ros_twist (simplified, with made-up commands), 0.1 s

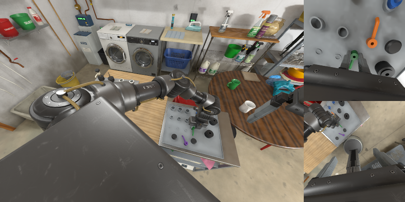R 367 -123 1359, 0 0 -100, 0 -100 0, 110. L 528 17 877, 0 0 -100, 54 -84 0, 23. Base. Head 42 53. Camera 106 49 1591, 45 40 -80, 66 -75 0

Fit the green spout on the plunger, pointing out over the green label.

right_twist: {linear: {x: 0.000, y: 0.000, z: 0.000}, angular: {x: 0.00, y: 0.00, z: 0.00}}
right_gripper: {position: 0.110}
left_twist: {linear: {x: -0.004, y: 0.021, z: 0.080}, angular: {x: 0.00, y: 0.00, z: 0.00}}
left_gripper: {position: 0.017}
cmd_vel: {linear: {x: 0.000, y: 0.000}, angular: {z: 0.00}}
head: {pan: 0.00, tilt: 0.00}
